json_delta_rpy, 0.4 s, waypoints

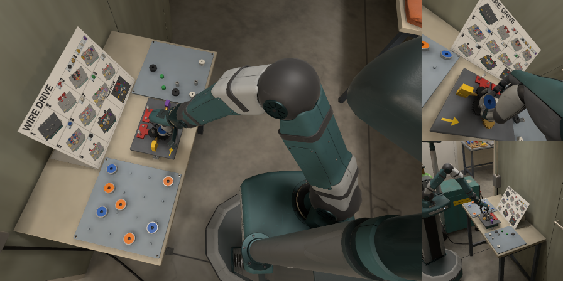R 346 454 972, 1 0 -100, 54 84 1, 20, tips 15 23 124, 15 72 125, 6 45 63. Base. Camera -61 329 1827, 39 -5 -92, -2 -100 5

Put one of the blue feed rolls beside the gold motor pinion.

{"arm": {"position": {"x": 0.0, "y": 0.6, "z": -9.1}, "rotation": {"roll": 0.0, "pitch": -0.1, "yaw": 0.1}, "grip": 0.05, "thumb": {"thumb_x": 1.0, "thumb_y": 6.9, "thumb_z": -1.2}, "index": {"index_x": 0.8, "index_y": -7.3, "index_z": -1.9}, "middle": {"middle_x": 0.0, "middle_y": 0.0, "middle_z": -0.1}}, "base": {"forward": -0.2, "left": 0.0, "turn_left": 0.0}}
